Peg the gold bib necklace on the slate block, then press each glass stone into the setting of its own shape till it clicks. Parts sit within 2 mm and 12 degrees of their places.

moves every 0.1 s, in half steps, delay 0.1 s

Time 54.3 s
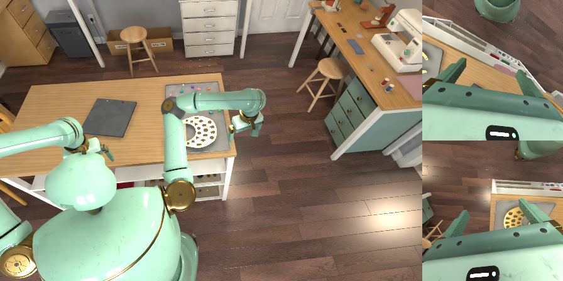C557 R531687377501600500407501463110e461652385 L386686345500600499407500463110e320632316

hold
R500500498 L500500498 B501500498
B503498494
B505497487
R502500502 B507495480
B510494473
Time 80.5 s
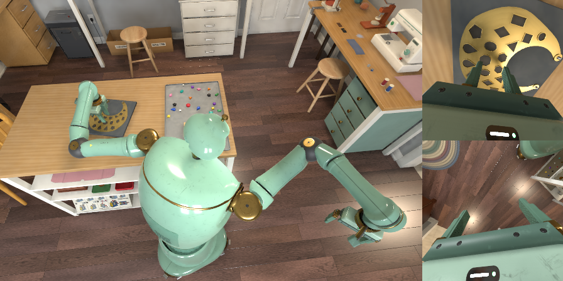C557 R613703286500600499418501557110e588669352 L349738444498600499510501600029e352704375

L579496544500478500500e500474544
L590498552500476500500e504472558
L596498556502474498500e507474566
L601498557502474498500e512482573
L599498557502476498500e519482582
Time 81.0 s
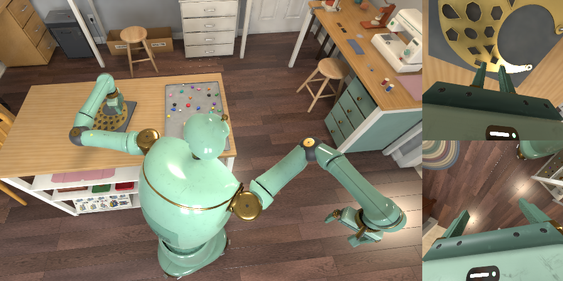C557 R613702286500600499418501557110e588669352 L372737458498600499486501599027e353696392

L599498557500476498500e526486587
L599498559500474498500e530494587
L599498557502474498500e539502592
L599498557502476500500
L599498557502476500500
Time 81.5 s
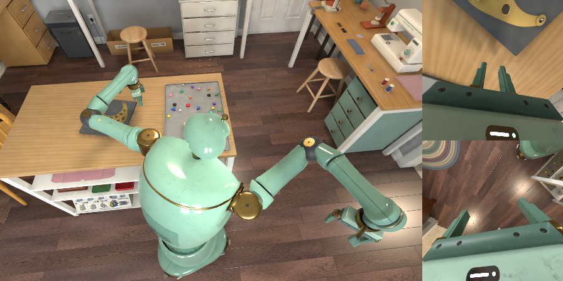C557 R613702286500600499418501557110e588669352 L398737474499600499464500593027e362695416

L599498559502474498500
L599496559502474498500
L599496557502476498500
L597496558502476500500
L597496558502474500500
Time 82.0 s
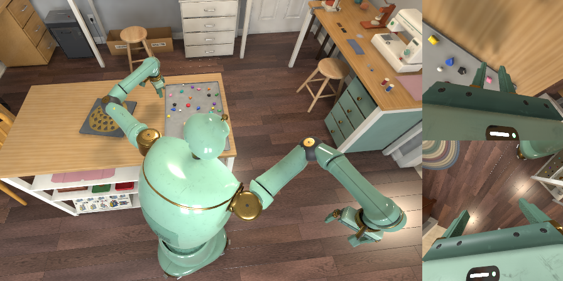C557 R613703286500600499418501557110e588669352 L422737488499600499446500584027e376697434

L595496558502474500500
L586502553502476500500
L571512545504476499500
L551520534504478497500
L531520522502482498500
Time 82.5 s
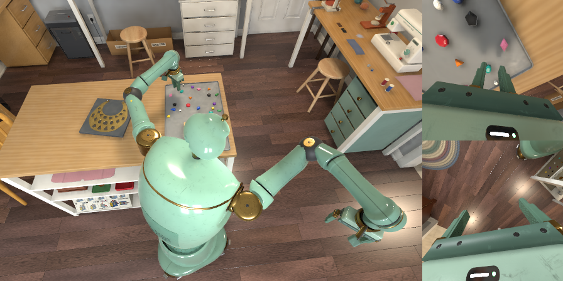C557 R613703286500600499418501557110e588669352 L445739502499600499428500569027e399699448

L518514512502488500500
L507506505
hold
hold
hold
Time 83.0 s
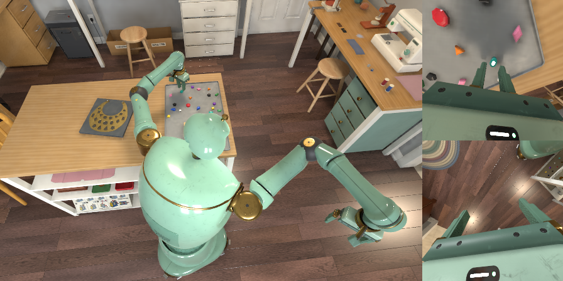C557 R613703286500600499418501557110e588669352 L450742505499600500422499562027e404700450

hold
L496510497500508498500
L493522495500514498500
L494524497
L498518498500504500500
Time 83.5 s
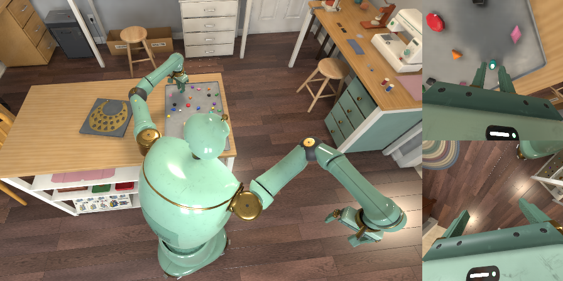C557 R613703286500600499418501557110e588669352 L449745504500600500426500567027e403701450

L500510498
L500508498
hold
hold
hold
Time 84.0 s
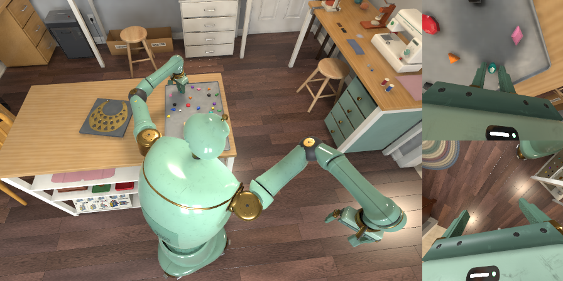C557 R613703286500600499418501557110e588669352 L449748504500600500426500568027e402703450

L500498500500500500481
hold
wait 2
L500496498
L500488498
L498480498
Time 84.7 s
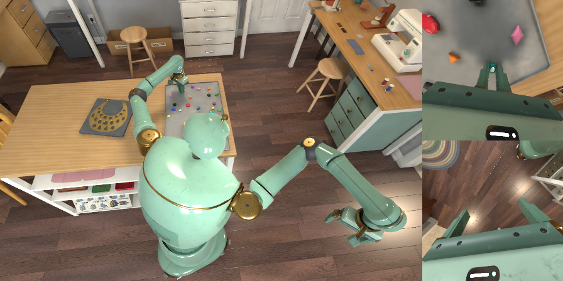C557 R613703286500600499418501557110e588669352 L449747504500600500426500568016e402703450

L498474498
L489468493500498500500
L474464485500496500500
L454468474500492500500
L436474462498488500500
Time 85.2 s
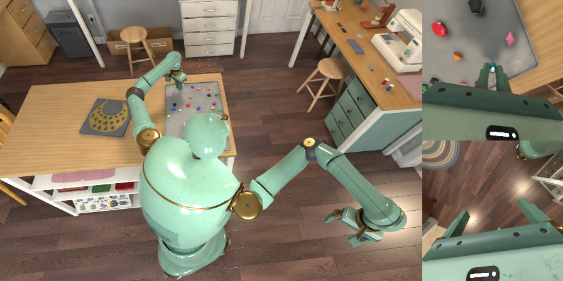C557 R613703286500600499418501557110e588669352 L444739501500600501424500565016e397699448

L421484454498486500500
L410494449498486500500
L402500445498486500500
L399502443498486500500
L401502443498486500500
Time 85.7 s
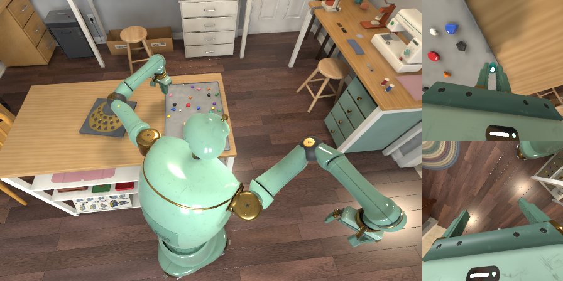C557 R613703286500600499418501557110e588669351 L421737488500600501417500555016e376697433

L401502443498486500500
L402500445498486500500
L402500445498486500500e444494417
L402500445498486500500e453500418
L400502445498486500500
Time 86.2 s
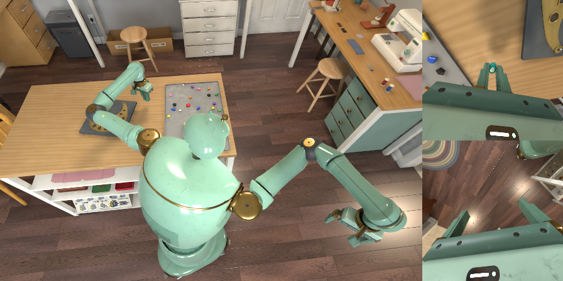C557 R613703286500600499418501557110e588669351 L398737475500600501411500545016e362695416

L400502445498486500500
L402502445498486500500
L402500445500484500500e477504418
L402500445500484500500e484510425
L404500446500486500500e488510429
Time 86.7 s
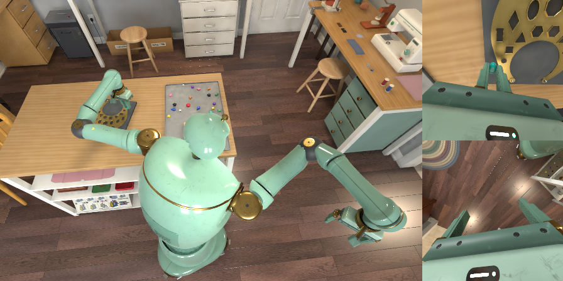C557 R613703286500600499418501557110e588669352 L370737459501600501405501532016e353695390

L404500446498486502500e493508434
L402500447498486502500e494508442
L404500448500486500500e497508448
L415504453500486500500e500510456
L432510461500486502500e502512467
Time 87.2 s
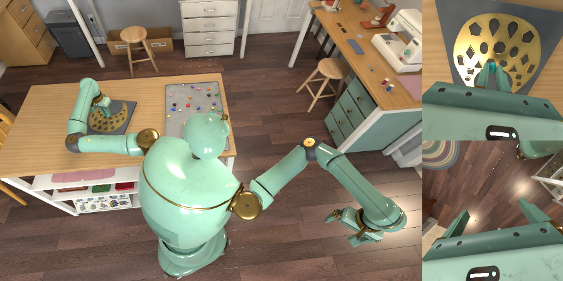C557 R613702286500600499418501557110e588669351 L347737447501600500402501521016e351697377

L450512472498488502500e501512480
L465510482500490500500
L480508489500494500500
hold
hold
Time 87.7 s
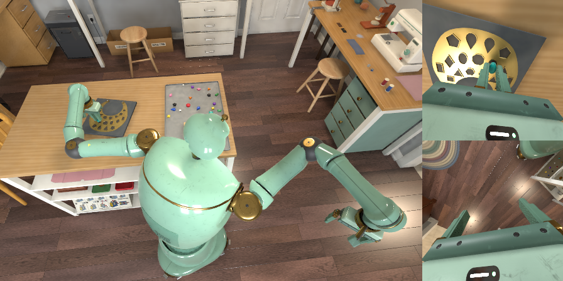C557 R613703286500600499418501557110e588669351 L337740441501600500401501512016e352700371

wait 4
L500498502
hold
hold
hold
L500504500
L500508498502498502500
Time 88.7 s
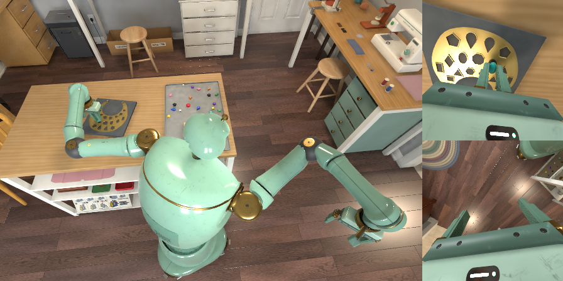C557 R613703286500600499418501557110e588669352 L338739441500600500401500513016e352700372

L500510498
L500510498500500500500
L500510500
L500508500
L500508500
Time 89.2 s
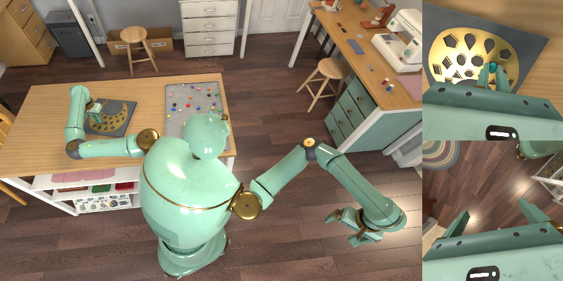C557 R613703286500600499418501557110e588669352 L338742441500600500401500512016e352701371

L500510500
hold
hold
L498500500500500500500
hold
hold
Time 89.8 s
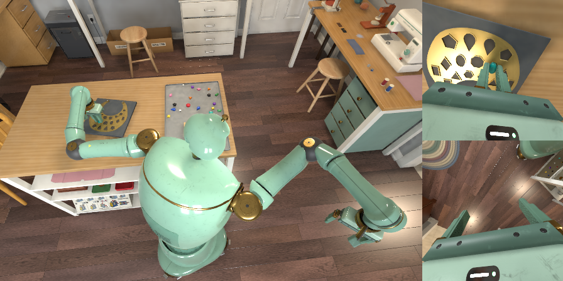C557 R613703286500600499418501557110e588669352 L337743441499600500401499512016e352702371

hold
L500500500500500500515
L500500500500500500505
hold
L500494500
L502488500
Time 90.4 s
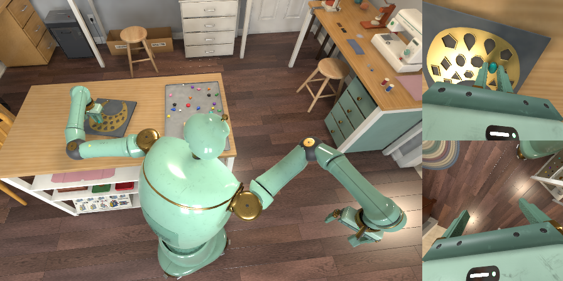C557 R613703286500600499418501557110e588669351 L337743441499600500401499512021e352702371

L502484498
L502480498500500500507
L511482507500502498500
L528484516500504498500
R500500500 L550488528500508500500e499492522
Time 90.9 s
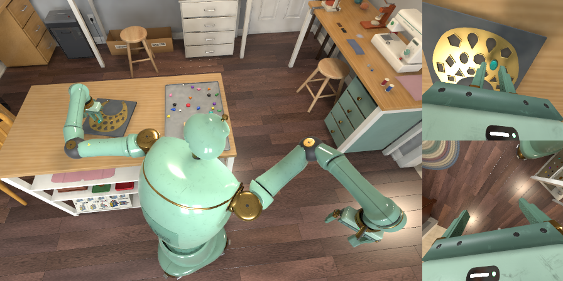C557 R613703286500600499418501557110e588669352 L339739442500600500401500513028e352698371

L567492535500512500500e498494533
L581496544500514500500e499492540
L589498549500516500500e501490550
L594498552500516500500e504492560
L594498552500514498500e507494566
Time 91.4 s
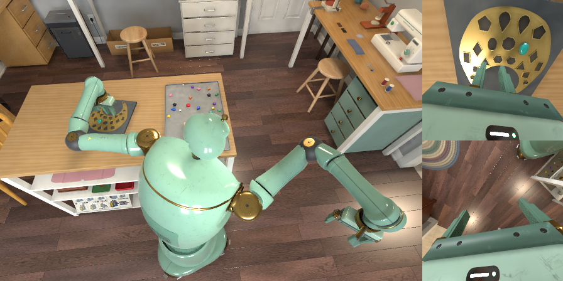C557 R613703286500600499418501557110e588669352 L357737452499600500403499523028e352696380

L594498552500514498500
L594498552500514500500
L594498552500514500500
L596498552502514498500e525506577
L594498552502514498500
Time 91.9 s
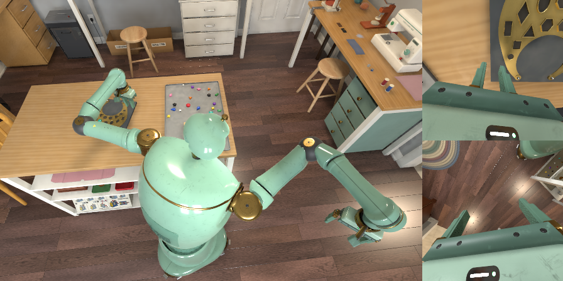C557 R613703286500600499418501557110e588669352 L381737466499600500406500535028e355693400

L594498554502514500500
L594498552500514500500
L594498552500514500500
L594498552502514500500
L594498552502514500500
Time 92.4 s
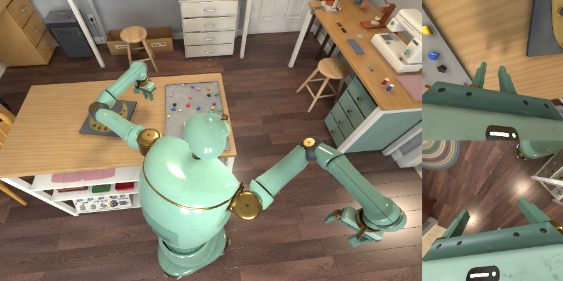C557 R613703286500600499418501557110e588669352 L409737482500600499412500548028e369696426

L592496552502514500500
L594496554502514498500
L594496554502514498500e579502562
L594496554502514500500
L592496554502514500500
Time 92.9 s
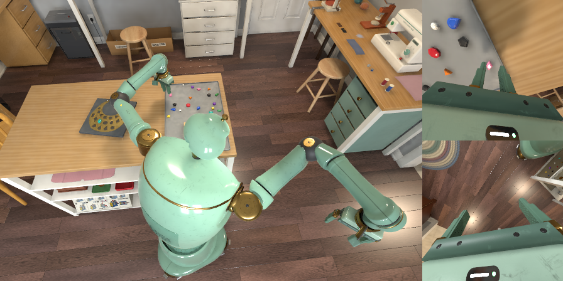C557 R613703286500600499418501557110e588669352 L434737496501600499419501559028e390698444

L592498554502514500500
L592498552502514500500
L590500551502514500500
L577508544504514499500
L560520538504514499500
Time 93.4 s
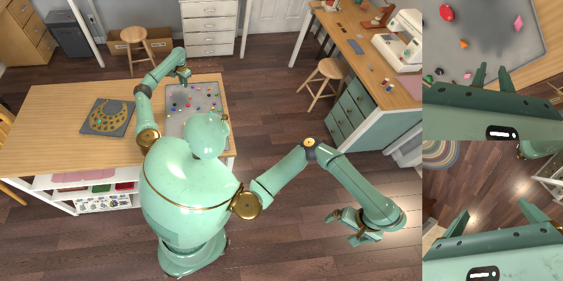C557 R613703286500600499418501557110e588669352 L456738508500600498427501568028e412698453

L540524527504512499500
L525520519502510500500
L512512511
hold
hold
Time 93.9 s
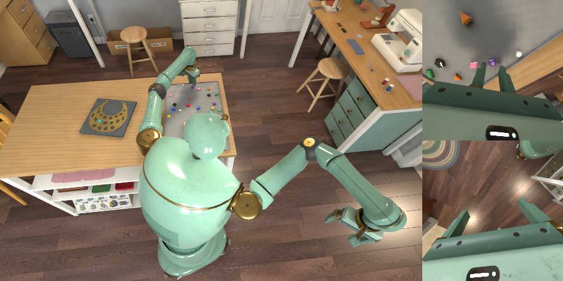C557 R613703286500600499418501557110e588669352 L467743514500600499434501575028e428699455

L498498500502500500500
hold
L498498498
L495506495
L495514491502500500500
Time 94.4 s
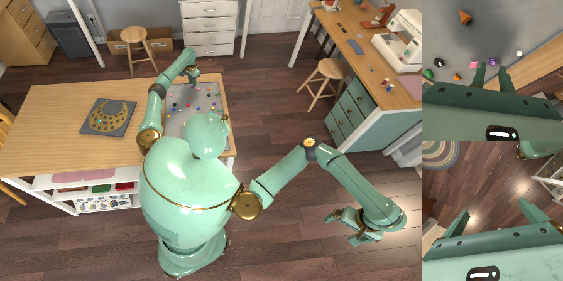C557 R613703286500600499418501557110e588669352 L466743514500600500434501575028e426700455

L495518495
L498516498
L500512498
L500508498
L498504500
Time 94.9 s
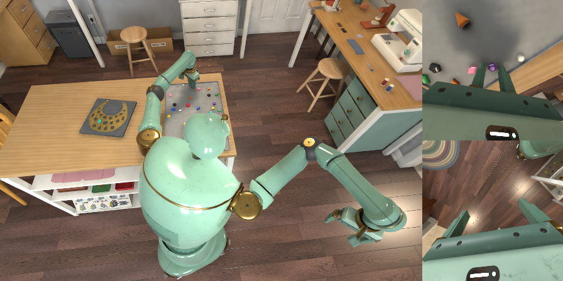C557 R613703286500600499418501557110e588669352 L466747514500600500434500575028e424702455

hold
hold
L500498498500500500481
hold
hold
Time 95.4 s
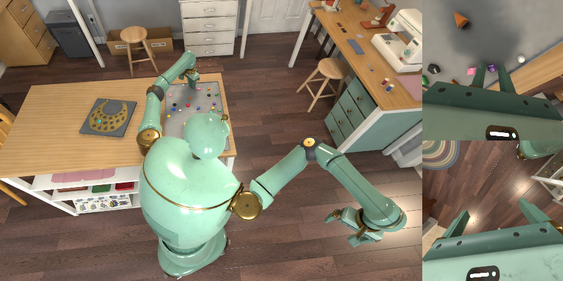C557 R613703286500600499418501557110e588669352 L466748514500600500434500575017e424702455

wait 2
L500492500
L500486500
L500478498
L497472496
L485466490
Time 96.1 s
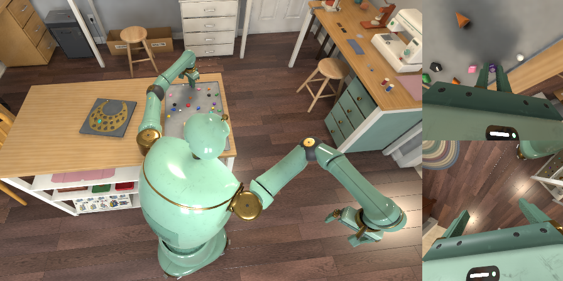C557 R613703286500600499418501557110e588669352 L466745514500600501434500575017e424701455

L467464480
L445466469500498500500
L428474457498496500500
L412486449498494500500
L404496444496494501500
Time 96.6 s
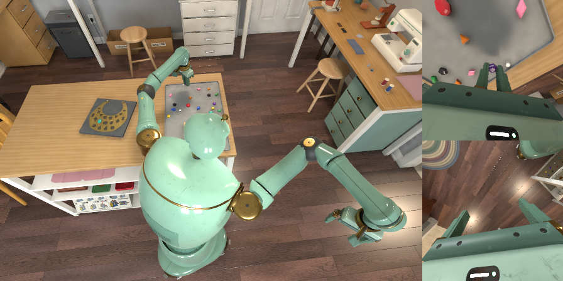C557 R613703286500600499418501557110e588669352 L454737507500600502432499574017e405699451

L399502441496496501500
L397502439498496500500
L397502439498496500500
L397502441498496500500
L399502443498496500500
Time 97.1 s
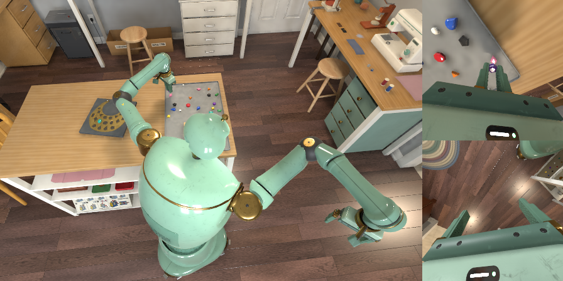C557 R613703286500600499418501557110e588669351 L430737493500600502429499571017e383698439

L397502441498494500500
L397500441498494500500
L399500441498496500500
L399500441498496500500e446488410
L397502443498496500500e454494411
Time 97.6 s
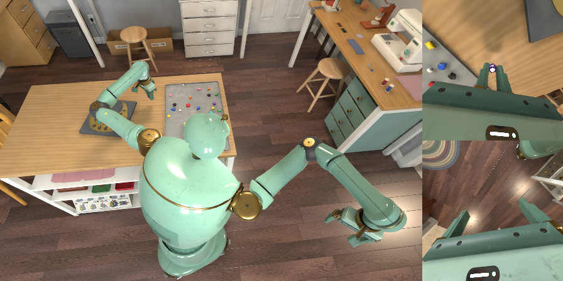C557 R613703286500600499418501557110e588669351 L404737478500600501427499568017e364694418

L397502443498496500500e462498414
L397500443498494500500e468498413
L399500443500494500500e474502413
L399502443500496502500e481504418
L402502445500496502500e486508425
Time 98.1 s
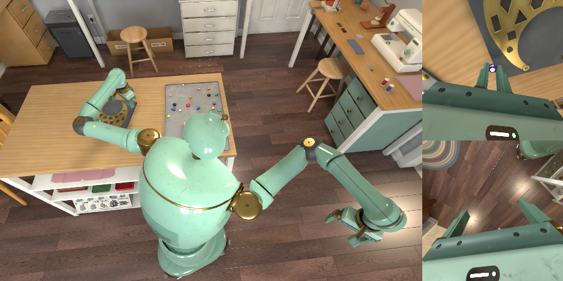C557 R613703286500600499418501557110e588669351 L377737463501600501424500565017e354694395

L406500446498494500500e491510433
L417504453498494500500
L434510462500496502500
L452512476500496502500
L470510484
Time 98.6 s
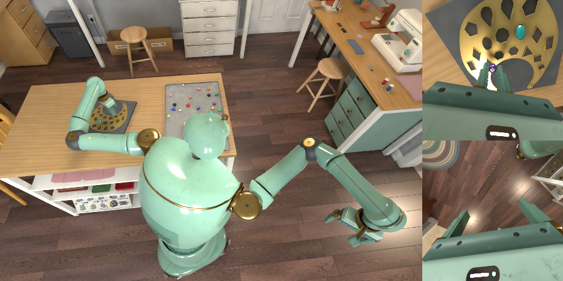C557 R613703286500600499418501557110e588669352 L355738450500600501421500561017e352696378

L485506492
L496502497
hold
hold
L500502500
L500506500498500498500
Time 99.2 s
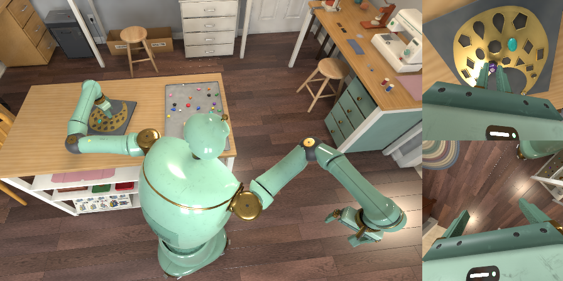C557 R613703286500600499418501557110e588669352 L351740448500600500420500560017e351697376

L500510500
L498512500e500512502
L500510500e500514500
L500508500
L500508498
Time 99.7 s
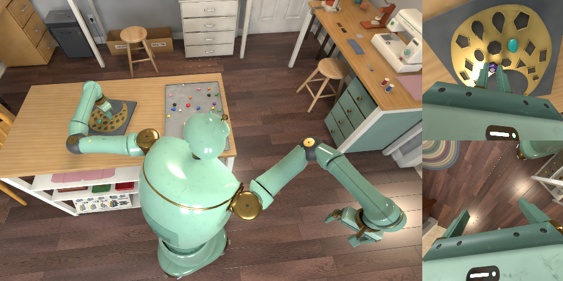C557 R613703286500600499418501557110e588669352 L351742448501600500420501560017e352699376

L500508498
L500506500
L500506500
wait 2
L500500500500500500500
hold
